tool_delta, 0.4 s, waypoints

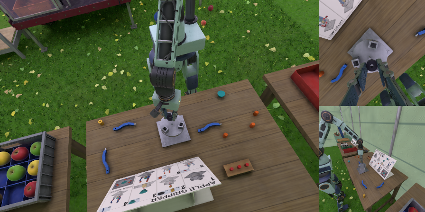R -36 696 347, 0 100 1, -95 0 31, 27. Base. Camera 1725, -10 86 50, 99 12 0

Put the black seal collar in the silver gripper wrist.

R501497520501501500473 B500500500
